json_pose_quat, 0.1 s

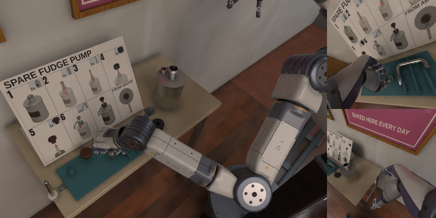R 476 149 356, -33 32 -89, 80 60 -8, 96, tips 15 -12 123, 21 106 124, 4 106 125, -13 107 122, -28 104 102. L 181 731 66, 0 1 -100, -73 -68 -1, 20, tips 15 -26 125, 24 -62 126, 6 -61 126, -10 -40 66, -21 -39 59. Base. Camera -247 801 796, 57 -31 -76, -34 -93 13
{"right": {"position": [0.476, 0.149, 0.356], "rotation": [0.229, -0.443, -0.864, -0.070], "gripper": 0.096, "thumb": [0.015, -0.012, 0.123], "index": [0.021, 0.106, 0.124], "middle": [0.004, 0.106, 0.125], "ring": [-0.013, 0.107, 0.122], "little": [-0.028, 0.104, 0.102]}, "left": {"position": [0.181, 0.731, 0.066], "rotation": [0.003, -0.917, 0.399, 0.000], "gripper": 0.020, "thumb": [0.015, -0.026, 0.125], "index": [0.024, -0.062, 0.126], "middle": [0.006, -0.061, 0.126], "ring": [-0.010, -0.040, 0.066], "little": [-0.021, -0.039, 0.059]}, "base": [0.000, 0.000, 0.000]}

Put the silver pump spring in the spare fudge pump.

{"right": {"position": [0.476, 0.149, 0.355]}, "left": {"gripper": 0.004, "thumb": [0.016, -0.038, 0.123], "index": [0.023, -0.056, 0.125], "middle": [0.006, -0.060, 0.125], "ring": [-0.010, -0.041, 0.064], "little": [-0.021, -0.039, 0.058]}}
